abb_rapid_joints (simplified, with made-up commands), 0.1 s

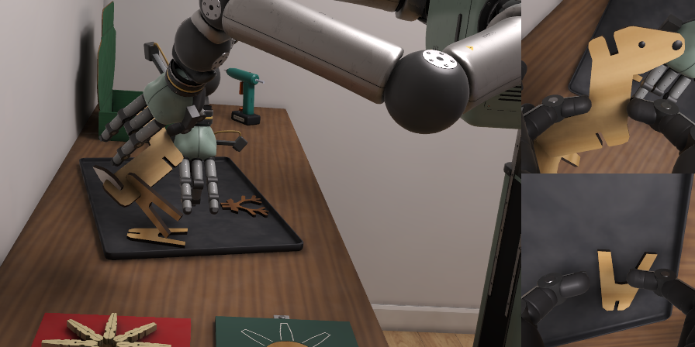R joints 99 4 -119 75 -54 17 66, 583 35 62, 1 16 -99, -16 97 16, 31, tips 0 -25 129, 23 102 129, 0 23 131, -23 100 131. L joints 73 49 -59 89 -71 9 162, 644 173 224, 26 -61 -75, -85 -52 12, 29, tips 0 25 130, 23 -79 145, 0 -22 131, -23 -79 145. Torso joints 727. Base. Camera 598 1364 554, -10 -95 -30, -99 8 8
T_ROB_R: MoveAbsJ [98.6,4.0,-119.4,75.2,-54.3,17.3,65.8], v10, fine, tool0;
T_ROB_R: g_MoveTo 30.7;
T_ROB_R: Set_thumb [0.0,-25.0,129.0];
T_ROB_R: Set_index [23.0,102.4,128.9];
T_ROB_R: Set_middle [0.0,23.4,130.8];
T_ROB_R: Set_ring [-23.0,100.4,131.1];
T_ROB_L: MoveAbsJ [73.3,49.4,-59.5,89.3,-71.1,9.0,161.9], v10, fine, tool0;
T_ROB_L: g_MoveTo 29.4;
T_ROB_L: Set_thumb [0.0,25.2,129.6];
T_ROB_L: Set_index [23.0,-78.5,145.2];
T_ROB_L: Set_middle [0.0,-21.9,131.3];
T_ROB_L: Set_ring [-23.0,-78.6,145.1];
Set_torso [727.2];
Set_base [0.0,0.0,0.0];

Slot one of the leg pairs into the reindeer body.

T_ROB_R: MoveAbsJ [97.0,0.1,-121.1,68.0,-55.0,20.9,63.1], v300, fine, tool0;
T_ROB_R: g_MoveTo 31.0;
T_ROB_R: Set_thumb [0.0,-24.8,129.1];
T_ROB_R: Set_index [23.0,102.1,129.0];
T_ROB_R: Set_middle [0.0,23.8,131.0];
T_ROB_R: Set_ring [-23.0,103.7,127.9];
T_ROB_L: MoveAbsJ [73.1,50.2,-59.3,89.1,-71.0,9.0,161.3], v80, fine, tool0;
T_ROB_L: g_MoveTo 14.7;
T_ROB_L: Set_thumb [0.0,14.4,124.4];
T_ROB_L: Set_middle [0.0,-3.9,121.3];
T_ROB_L: Set_ring [-23.0,-78.5,145.2];
Set_base [0.0,-0.2,0.0];
